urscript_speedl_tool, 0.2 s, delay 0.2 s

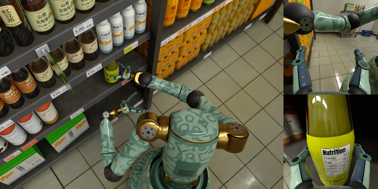R -106 1176 702, -95 -2 31, 31 1 95, 61, tips 0 -35 96, 0 37 97. L 31 1219 551, 90 4 43, 43 -1 -90, 83, tips 0 49 96, 0 -50 97. Camera 1845, 3 90 44, 100 -3 0

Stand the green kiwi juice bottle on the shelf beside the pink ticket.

speedl(in_tool([-0.017, -0.002, -0.004, 0.00, 0.00, 0.00]), a=5) # right
rq_move(114) # right
set_thumb([0.000, 0.000, 0.000]) # right
set_index([0.000, 0.000, 0.000]) # right
speedl(in_tool([0.000, 0.000, 0.000, 0.00, 0.00, 0.00]), a=5) # left
rq_move(0) # left
set_thumb([0.000, 0.000, 0.000]) # left
set_index([0.000, 0.000, 0.000]) # left
